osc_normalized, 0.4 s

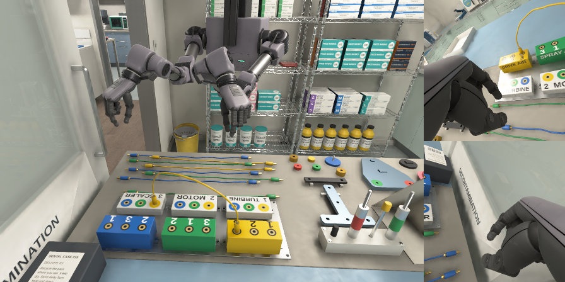R 765 -137 201, 9 1 -100, 93 -37 8, 11, tips 15 28 124, 22 64 126, 5 43 74, -11 40 66, -27 37 59. L 675 222 200, 8 4 -100, -64 -77 -8, 11, tips 15 -28 124, 22 -65 126, 5 -44 74, -11 -40 66, -27 -37 60. Base. Camera 1322 443 537, -80 -35 -48, -41 91 1

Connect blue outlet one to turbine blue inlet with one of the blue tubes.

[-0.007, 0.070, -0.569, -0.432, -0.045, 0.489, 0.76, 0.000, 0.000, 0.000, 0.000, 0.000, 0.000, 0.000, 0.000, 0.000, 0.000, 0.000, 0.000, 0.000, 0.000, 0.000, -0.276, 0.260, -0.570, 0.383, 0.221, -0.236, 0.76, 0.000, 0.000, 0.000, 0.000, 0.000, 0.000, 0.000, 0.000, 0.000, 0.000, 0.000, 0.000, 0.000, 0.000, 0.000, 0.000, 0.000, 0.000]
